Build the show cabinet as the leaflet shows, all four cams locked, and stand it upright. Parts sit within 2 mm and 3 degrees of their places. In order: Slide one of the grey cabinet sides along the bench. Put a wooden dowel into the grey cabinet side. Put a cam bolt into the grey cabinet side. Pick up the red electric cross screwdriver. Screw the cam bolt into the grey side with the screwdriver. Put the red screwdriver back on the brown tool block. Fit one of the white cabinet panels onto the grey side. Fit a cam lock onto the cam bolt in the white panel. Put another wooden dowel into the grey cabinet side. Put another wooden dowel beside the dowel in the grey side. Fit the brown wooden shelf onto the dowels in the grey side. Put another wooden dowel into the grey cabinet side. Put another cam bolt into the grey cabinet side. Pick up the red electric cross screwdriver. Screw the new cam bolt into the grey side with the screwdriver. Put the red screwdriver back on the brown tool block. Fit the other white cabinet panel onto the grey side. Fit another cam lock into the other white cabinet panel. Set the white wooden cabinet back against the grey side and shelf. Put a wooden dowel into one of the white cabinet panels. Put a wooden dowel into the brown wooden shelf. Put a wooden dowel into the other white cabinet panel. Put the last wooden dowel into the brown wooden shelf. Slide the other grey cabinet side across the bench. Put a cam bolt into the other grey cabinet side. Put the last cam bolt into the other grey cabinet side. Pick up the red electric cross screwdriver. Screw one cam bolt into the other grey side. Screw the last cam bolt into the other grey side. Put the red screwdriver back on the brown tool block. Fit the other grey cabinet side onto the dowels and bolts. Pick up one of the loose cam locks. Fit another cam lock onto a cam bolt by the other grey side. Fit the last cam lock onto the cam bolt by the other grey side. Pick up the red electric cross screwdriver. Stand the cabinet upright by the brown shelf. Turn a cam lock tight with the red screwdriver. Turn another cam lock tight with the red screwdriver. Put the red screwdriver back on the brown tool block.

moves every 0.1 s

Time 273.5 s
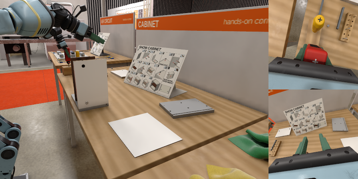C519 R460517467573550547554500416040e383500374 L363559617530594517550500413042e271504626

L500473500
L499463499e500485501
L499458499e500483501
L499459500e502485500
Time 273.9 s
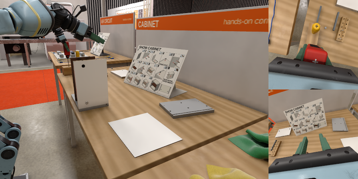C519 R460517467573550547554500416040e383500374 L363547617530594517550500413042e271499627

L500469500
L500481500
L500492500
L500496500
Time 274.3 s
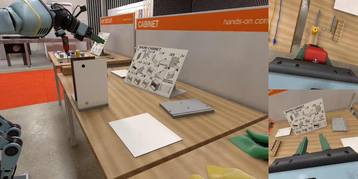C519 R460517467573550547554500416040e383500374 L363536617530594517550500413042e272496627

hold
hold
B500498500
B500493500
B499486500
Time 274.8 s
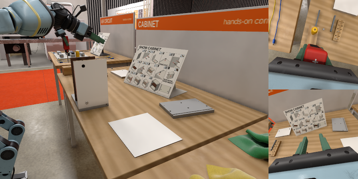C519 R461517466573550547554500416040e384500373 L363536616530594517550500413042e273496626

L501498498500500500500 B498479501
L500498498 B498473501
B498469501
B498467501
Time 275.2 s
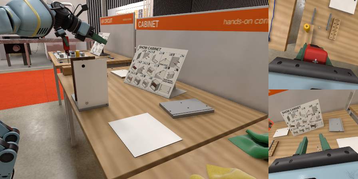C519 R464517458573550547554500416040e389500363 L366536608530594517550499414042e277496616

B498467501
B498468501
B498471500
B499475500
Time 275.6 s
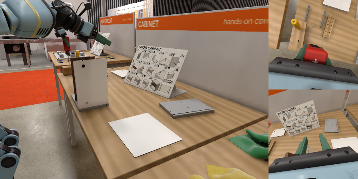C519 R471517444572550547555500416040e395500351 L373536594530594517550500414042e282496603

B499481500
B499488501
hold
hold
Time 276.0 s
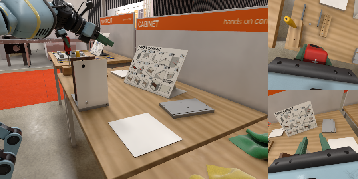C519 R474517439572550548555500416040e397500346 L375535588530594517551500414042e284496598

hold
hold
hold
hold
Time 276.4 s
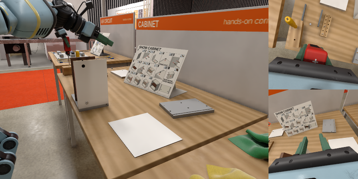C519 R473517439572550547555500416040e397500346 L375536589530594517551500414042e284496598

hold
hold
R496503502499501504460 L503500493500502500500
R491507505498502509500 L507500484500505500500
